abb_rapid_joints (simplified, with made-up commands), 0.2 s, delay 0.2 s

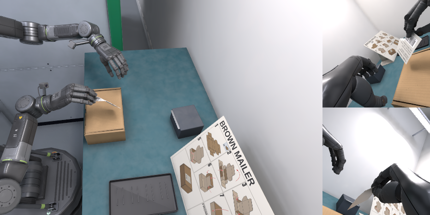R joints 33 20 -77 112 -67 -83 83, 461 -16 1051, 92 -4 -39, 39 -2 92, 0, tips 14 48 122, 20 56 124, 3 58 124, -12 53 121, -27 57 110. L joints 38 35 -30 90 88 -49 -42, 554 120 1026, 29 -45 -85, -45 72 -53, 60, tips 15 -9 124, 21 -84 125, 4 -84 125, -12 -84 122, -28 -87 109. Torso joints 385. Base. Camera 549 -560 1671, 20 58 -79, 97 -21 9
T_ROB_R: MoveAbsJ [32.6,20.1,-77.3,112.3,-66.5,-82.5,83.4], v10, fine, tool0;
T_ROB_R: g_MoveTo 0.0;
T_ROB_R: Set_thumb [14.0,48.4,122.3];
T_ROB_R: Set_index [20.2,55.9,124.3];
T_ROB_R: Set_middle [3.2,58.2,123.6];
T_ROB_R: Set_ring [-12.1,52.5,120.7];
T_ROB_R: Set_little [-27.4,57.1,109.6];
T_ROB_L: MoveAbsJ [37.9,34.8,-30.5,89.7,87.6,-49.4,-41.9], v10, fine, tool0;
T_ROB_L: g_MoveTo 60.1;
T_ROB_L: Set_thumb [14.6,-9.0,124.5];
T_ROB_L: Set_index [20.8,-83.9,125.1];
T_ROB_L: Set_middle [4.4,-84.4,125.3];
T_ROB_L: Set_ring [-12.5,-84.5,121.6];
T_ROB_L: Set_little [-27.5,-86.9,109.3];
Set_torso [385.0];
Set_base [0.0,0.0,0.0];

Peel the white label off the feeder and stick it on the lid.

T_ROB_R: MoveAbsJ [32.8,20.1,-76.9,112.9,-66.1,-82.5,82.6], v20, fine, tool0;
T_ROB_R: Set_thumb [18.8,61.5,116.6];
T_ROB_R: Set_index [19.6,42.6,118.5];
T_ROB_R: Set_middle [4.8,52.6,121.1];
T_ROB_R: Set_ring [-12.1,51.9,120.7];
T_ROB_R: Set_little [-27.5,57.1,109.6];
T_ROB_L: g_MoveTo 60.6;
T_ROB_L: Set_thumb [14.8,-9.1,124.5];
T_ROB_L: Set_index [20.8,-84.1,125.1];
T_ROB_L: Set_middle [4.4,-84.1,125.3];
T_ROB_L: Set_ring [-12.4,-84.7,121.6];
T_ROB_L: Set_little [-27.4,-86.4,109.3];
